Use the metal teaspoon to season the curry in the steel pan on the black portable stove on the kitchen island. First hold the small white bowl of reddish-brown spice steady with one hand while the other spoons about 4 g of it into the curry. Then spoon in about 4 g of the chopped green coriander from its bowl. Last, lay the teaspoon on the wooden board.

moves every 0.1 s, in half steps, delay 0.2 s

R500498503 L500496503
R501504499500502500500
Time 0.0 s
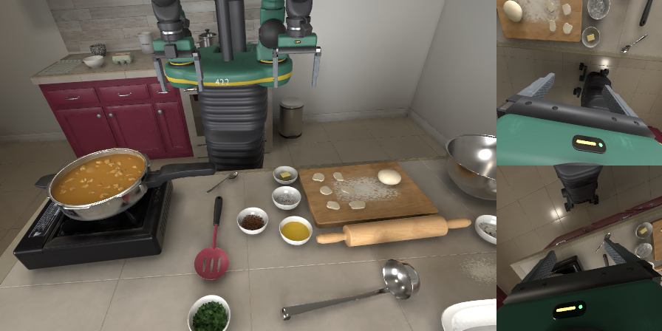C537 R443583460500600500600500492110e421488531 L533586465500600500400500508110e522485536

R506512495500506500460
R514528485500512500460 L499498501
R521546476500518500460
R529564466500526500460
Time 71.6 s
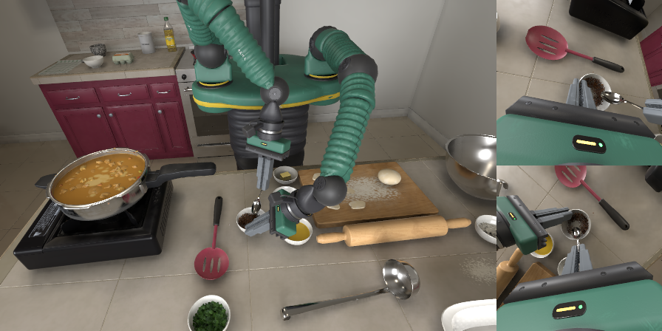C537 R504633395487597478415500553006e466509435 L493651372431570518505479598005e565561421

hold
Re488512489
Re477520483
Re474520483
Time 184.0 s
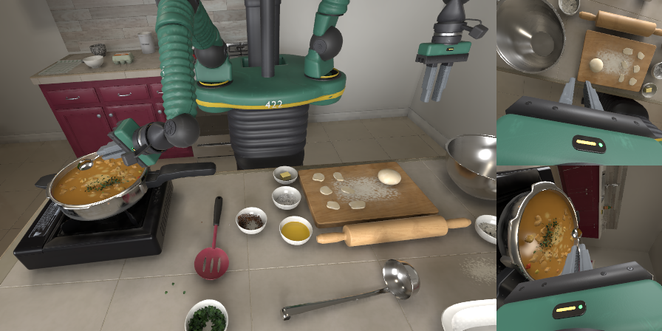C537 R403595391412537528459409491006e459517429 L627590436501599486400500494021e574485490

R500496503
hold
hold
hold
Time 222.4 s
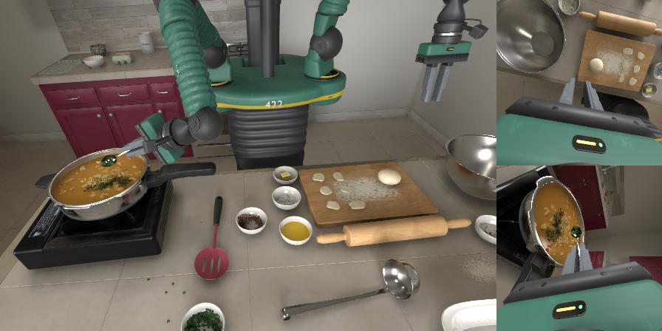C537 R417595394414540533460409508006e457516430 L627590436501599486400500494021e574485490

R499496501513496499500
hold
hold
hold
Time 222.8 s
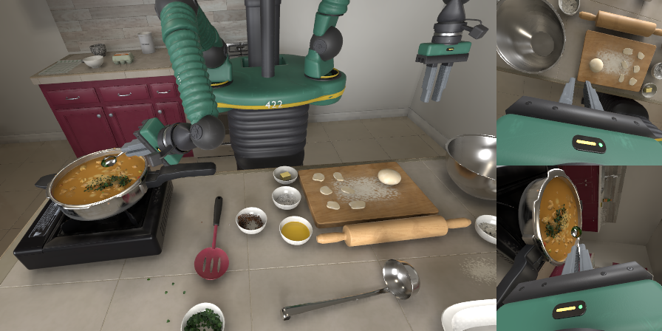C537 R417595394413535535459409490006e458520427 L627590436501599486400500494021e574485490

hold
hold
hold
hold
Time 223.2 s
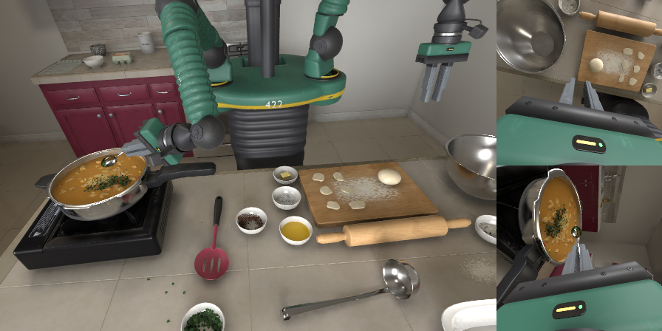C537 R417595394413535534460409490006e458520427 L627590436501599486400500494021e574485490

hold
hold
hold
hold
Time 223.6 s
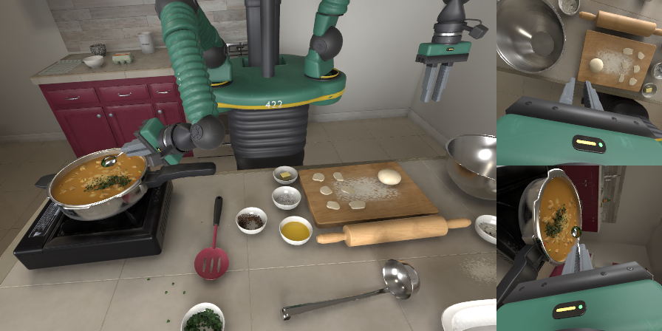C537 R417595394413535534460409490006e458520427 L627590436501599486400500494021e574485490

hold
hold
hold
hold
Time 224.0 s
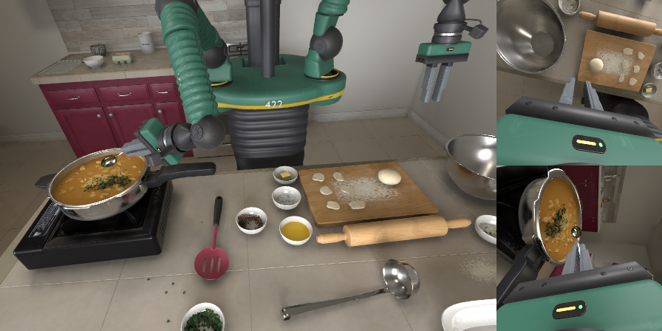C537 R417595394413535534460409490006e458520427 L627590436501599486400500494021e574485490

hold
hold
hold
hold
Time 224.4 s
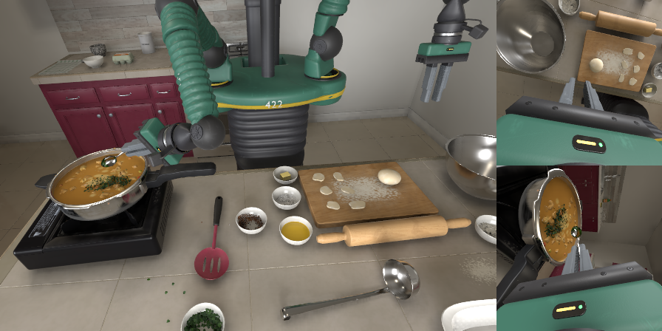C537 R417595394413535534460409490006e458520427 L627590436501599486400500494021e574485490

hold
hold
hold
hold
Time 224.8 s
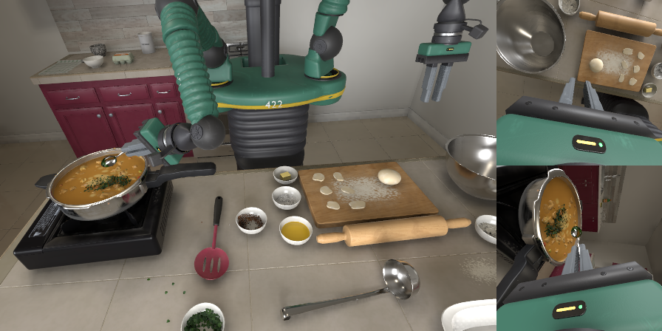C537 R417595394413535534460409490006e458520427 L627590436501599486400500494021e574485490

hold
hold
hold
hold
